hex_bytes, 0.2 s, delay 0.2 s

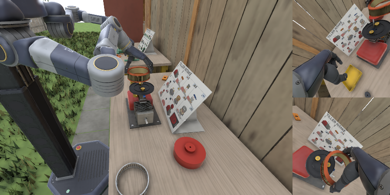R -37 272 657, 0 100 1, 98 0 21, 96, tips 16 -20 119, 22 113 120, 4 112 123, -12 108 121, -28 103 103. L -127 282 993, 0 100 0, -97 0 22, 21, tips 15 -22 124, 15 -72 125, 7 -44 74, -10 -40 66, -22 -39 60. Base. Camera 606, 1 56 83, 100 -1 0

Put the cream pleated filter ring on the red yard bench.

65472B98B8008008000007F97F380080080080080F8007FA800800800800800800800800800800800800C80800800800800800800800800800800800800800800800800800800
